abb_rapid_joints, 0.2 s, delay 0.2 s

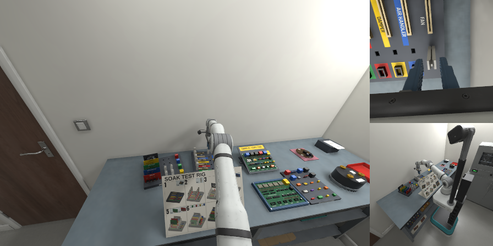R joints 14 67 44 -1 70 -99, 778 -184 109, -1 -1 -100, 100 -9 -1, 26. Torso joints 583. Base. Camera 14 136 791, 86 -13 -49, -15 -99 0
MoveAbsJ [14.2,66.6,44.0,-0.5,69.6,-98.7], vmax, fine, tool0;
g_MoveTo 25.6;
Set_torso [583.5];
Set_base [0.0,0.0,0.0];

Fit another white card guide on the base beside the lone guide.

MoveAbsJ [10.0,57.4,58.9,-0.5,64.0,-96.3], vmax, fine, tool0;
